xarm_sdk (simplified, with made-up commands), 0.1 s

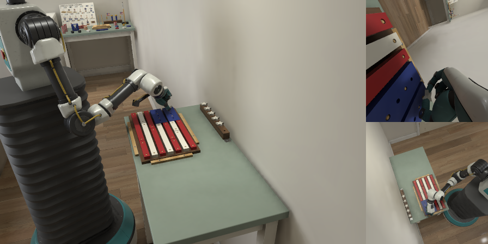R 469 -232 33, 51 -16 -84, 31 95 1, 5, tips 18 33 106, 19 61 107, 6 45 62, -10 43 56, -22 42 50. Base. Camera -209 -1294 663, 51 71 -49, 80 -60 -4
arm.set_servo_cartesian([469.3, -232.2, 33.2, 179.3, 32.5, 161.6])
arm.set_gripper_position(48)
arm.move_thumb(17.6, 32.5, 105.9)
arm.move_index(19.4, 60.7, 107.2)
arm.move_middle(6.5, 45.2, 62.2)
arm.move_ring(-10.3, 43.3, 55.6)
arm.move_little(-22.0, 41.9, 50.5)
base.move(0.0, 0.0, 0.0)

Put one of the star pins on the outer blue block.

arm.set_servo_cartesian([469.4, -232.0, 33.2, 179.3, 32.5, 161.6])
arm.set_gripper_position(0)
arm.move_thumb(18.6, 36.5, 103.9)
arm.move_index(19.4, 54.7, 104.2)
arm.move_middle(6.5, 44.5, 62.9)
arm.move_ring(-10.5, 43.6, 55.5)
arm.move_little(-21.5, 41.8, 50.5)
base.move(0.1, -0.1, 0.0)
